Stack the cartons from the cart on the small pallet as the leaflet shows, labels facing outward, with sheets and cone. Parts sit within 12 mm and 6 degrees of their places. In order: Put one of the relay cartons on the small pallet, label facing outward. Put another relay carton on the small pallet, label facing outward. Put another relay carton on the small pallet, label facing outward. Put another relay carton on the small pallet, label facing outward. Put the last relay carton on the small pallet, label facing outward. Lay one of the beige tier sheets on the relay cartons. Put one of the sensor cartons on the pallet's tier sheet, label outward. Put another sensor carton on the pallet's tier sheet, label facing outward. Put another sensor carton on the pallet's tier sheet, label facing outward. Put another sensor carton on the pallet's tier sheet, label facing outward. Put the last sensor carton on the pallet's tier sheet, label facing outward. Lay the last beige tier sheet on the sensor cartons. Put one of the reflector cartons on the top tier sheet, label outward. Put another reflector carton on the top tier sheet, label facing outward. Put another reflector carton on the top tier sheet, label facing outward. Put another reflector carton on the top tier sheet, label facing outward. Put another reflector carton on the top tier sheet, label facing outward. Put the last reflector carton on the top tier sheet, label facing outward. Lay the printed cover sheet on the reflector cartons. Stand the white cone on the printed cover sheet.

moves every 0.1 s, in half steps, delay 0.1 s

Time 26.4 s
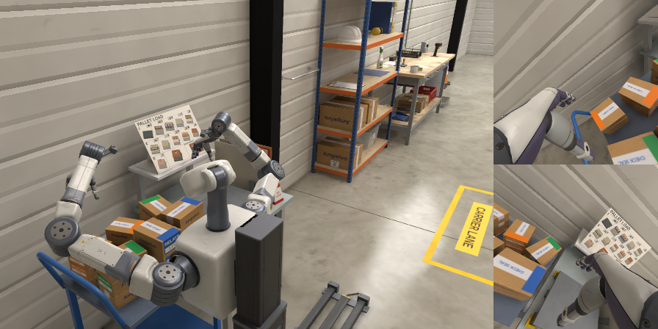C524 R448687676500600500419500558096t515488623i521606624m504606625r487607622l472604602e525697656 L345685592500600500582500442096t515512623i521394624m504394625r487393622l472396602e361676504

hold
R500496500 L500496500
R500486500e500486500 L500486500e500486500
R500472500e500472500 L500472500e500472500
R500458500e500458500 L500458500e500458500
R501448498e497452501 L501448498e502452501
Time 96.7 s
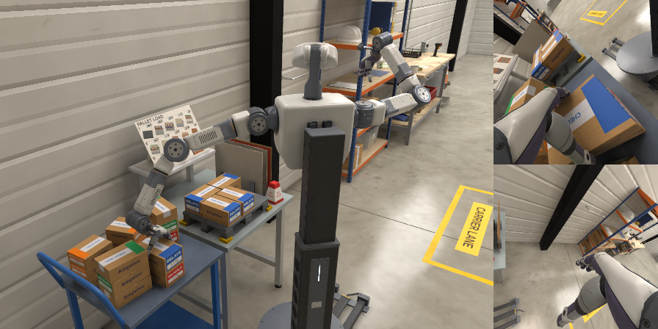C524 R652615770500600500483500599096t515488623i521606624m504606625r487607622l472604602e693625701 L401766614489599505444497417096t515517620i521388620m504390624r488390620l472395602e428654623

L502504501503498499500m500515502
hold
L503504502
hold
R498500499 Lt500474504i500518505r500510503
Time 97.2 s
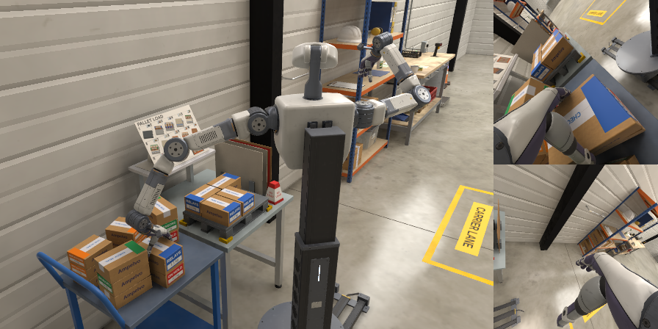C524 R652615770500600500483500599096t515488623i521606624m504606625r487607622l472604602e693625701 L401766614488599504444497417096t515517621i521388619m504390624r488390620l472395602e428654623

L503500502
L503496502
L502484504
L504468505t499475504m500516502r501511503
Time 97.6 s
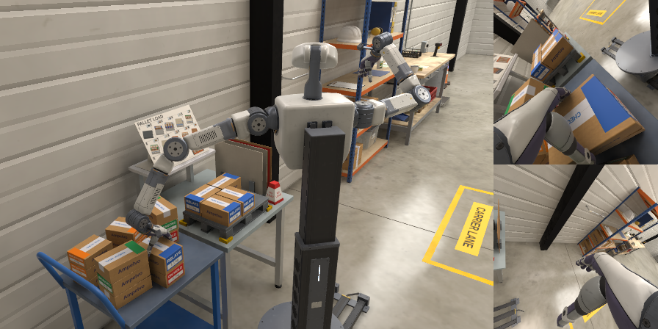C524 R652615770500600500483500599096t515488623i521606624m504606625r487607622l472604602e693625701 L401766614488599504444497417096t515516621i521388619m504389624r488390620l472395602e428653623

L509458512
L516456524t493476504i500519506m501517502r501511503
L533456542
L545460560t492477503r501512503
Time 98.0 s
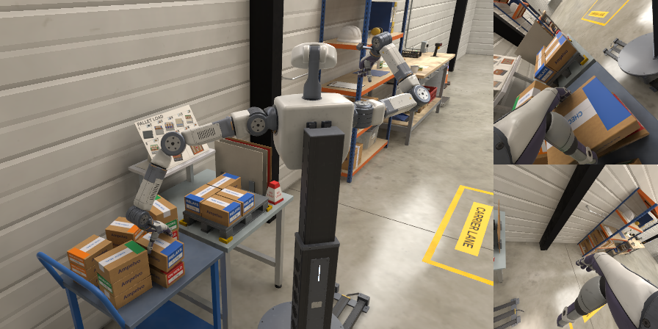C524 R651615770500600500483500599096t515488623i521606624m504606625r487607622l472604602e693625701 L403761616489599505444498417096t519516621i521388620m503389624r487390621l472395602e426646624

L558460581501502498500
L571460595t492477503
L575454603
L575446603
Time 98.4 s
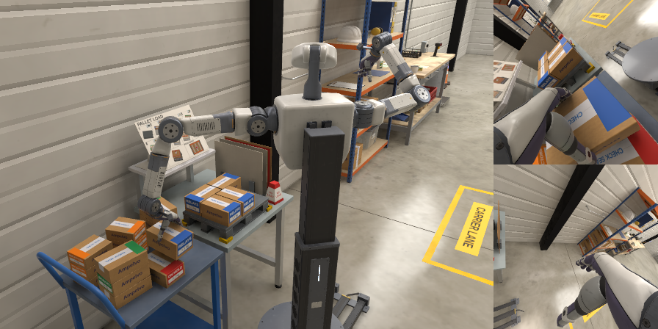C524 R651615770500600500483500599096t515488623i521606624m504606625r487607622l472604602e693625701 L413755630489599505443498418096t518516621i521389620m503390624r488390621l472395602e425630624

L575442603t491478503m502517502
L574436602
L571436602
L569438601
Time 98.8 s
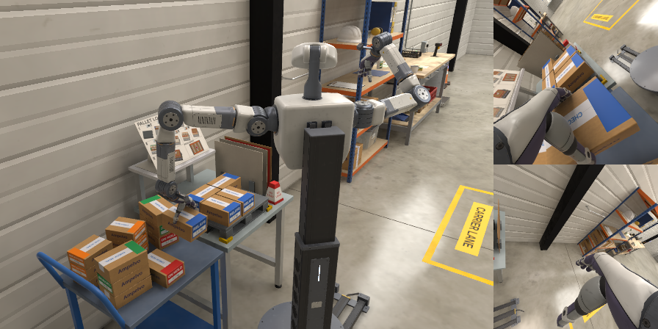C524 R652615770500600500483500599096t515488623i521606624m504606625r487607622l472604602e693625701 L428745651489599505443498418096t516517621i522389620m504390624r488390621l472395602e426616623

L573444603t492479503r501513503
L574450604
L576456610
L577462608
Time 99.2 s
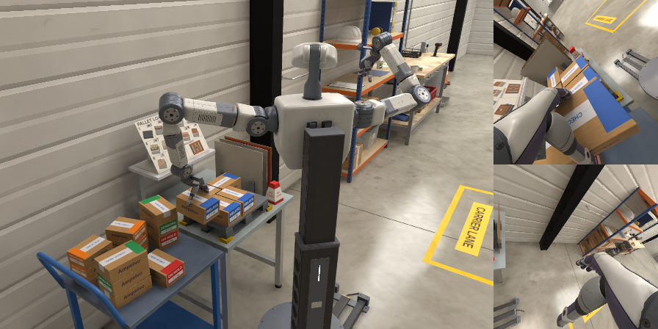C524 R652615770500600500483500599096t515488623i521606624m504606625r487607622l472604602e693625701 L441735671489599505443498418096t515517621i522389620m504390624r488390620l472395602e427610622

L577468611
L578474609
L579480608
L581480609
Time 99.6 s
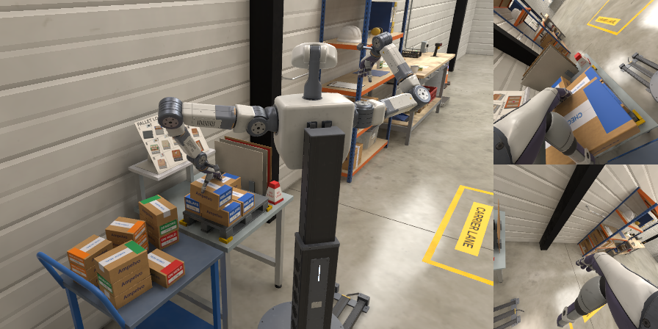C524 R652615770500600500483500599096t515488623i521606624m504606625r487607622l472604602e693625701 L456730693489599505444498417096t514517621i522389620m504390625r488390620l472395602e425618625

L581482609t495479503i498518504r501514503
L585484611
L585488606e514628565
L587488607e525624581
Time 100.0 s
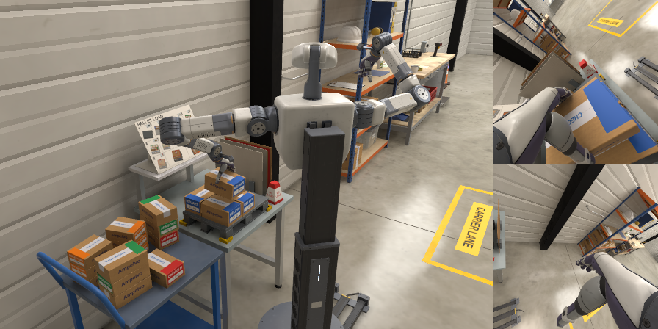C524 R652615770500600500483500599096t515488623i521606624m504606625r487607622l472604602e693625701 L472728714489599505444498417096t515517621i521390620m504390625r488390621l472395602e424640632

L587490607e535614592
L586494604e546606597
L585498602e555592602
L581504597502502501500e559576599
